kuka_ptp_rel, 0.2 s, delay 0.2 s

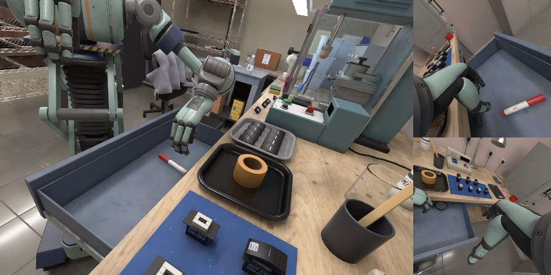R joints 104 13 -81 114 -110 102 -83, 451 48 345, 0 0 -100, 100 0 0, 96, tips 15 -12 123, 21 106 124, 4 106 125, -13 107 122. L joints 22 51 -14 114 70 -78 -22, 497 288 138, 5 4 -100, -62 78 0, 41, tips 15 -18 124, 21 -74 125, 4 -75 125, -12 -76 122. Torso joints 337. Camera 903 140 431, -76 40 -52, 36 92 18

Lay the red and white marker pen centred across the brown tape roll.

L: PTP_REL {A1 -5.59, A2 0.43, A3 0.25, A4 0.63, A5 0.21, A6 3.37, A7 -2.99}
L: GRIP(41.6)
